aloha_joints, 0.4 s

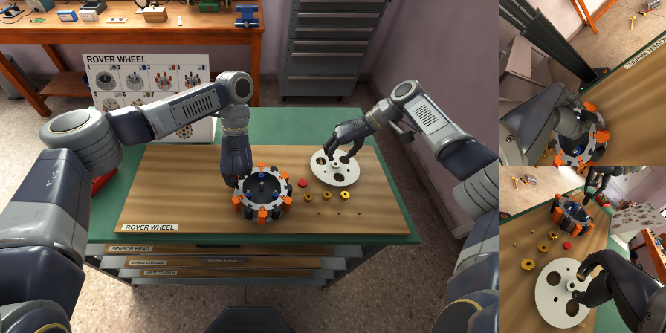R joints 38 75 -80 35 111 -86 -97, 584 -285 83, 0 1 -100, 0 100 1, 38, tips 15 20 125, 24 73 125, 6 73 125, -10 40 66, -21 39 59. L joints 9 82 -88 57 105 -106 -130, 470 48 126, 12 -2 -99, 99 -1 12, 9, tips 15 -29 124, 15 -62 125, 7 -45 62, -10 -43 56, -22 -41 51. Torso joints 603. Base. Head 0 52. Camera 110 -1 637, 61 0 -79, 0 -100 0
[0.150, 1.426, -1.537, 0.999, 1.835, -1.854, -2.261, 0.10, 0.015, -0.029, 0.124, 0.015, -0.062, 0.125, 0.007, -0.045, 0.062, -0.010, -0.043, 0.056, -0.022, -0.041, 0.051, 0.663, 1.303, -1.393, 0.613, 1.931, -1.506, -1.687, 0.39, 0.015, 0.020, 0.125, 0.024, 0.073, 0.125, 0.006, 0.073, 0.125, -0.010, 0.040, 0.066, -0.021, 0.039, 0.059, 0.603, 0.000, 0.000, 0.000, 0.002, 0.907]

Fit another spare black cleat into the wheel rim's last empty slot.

[0.153, 1.411, -1.539, 1.003, 1.825, -1.841, -2.265, 0.00, 0.017, -0.050, 0.117, 0.019, -0.043, 0.118, 0.007, -0.045, 0.062, -0.010, -0.042, 0.056, -0.021, -0.041, 0.051, 0.663, 1.303, -1.393, 0.614, 1.931, -1.506, -1.686, 0.39, 0.015, 0.020, 0.125, 0.024, 0.073, 0.125, 0.006, 0.073, 0.125, -0.010, 0.041, 0.065, -0.021, 0.039, 0.059, 0.603, 0.000, 0.000, 0.000, 0.003, 0.907]
